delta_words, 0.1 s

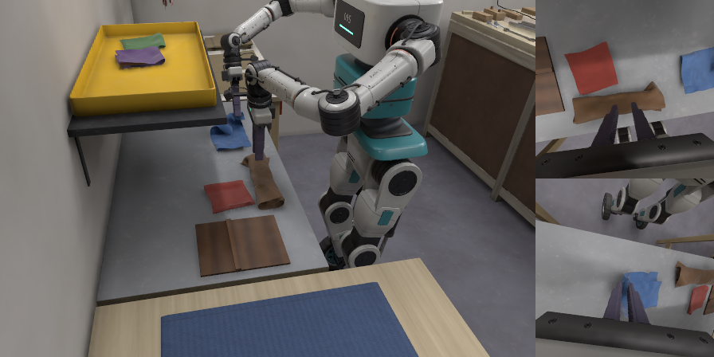R -106 689 1452, 9 92 -38, 19 -39 -90, 12. L -21 654 1103, -2 100 7, -21 -7 98, 30. Base. Camera 756, 1 56 83, 100 -1 0

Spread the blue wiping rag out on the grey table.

R left 5 down 14 away 17 tipnear 6 tipright 1 close 6 L right 0 B500500500
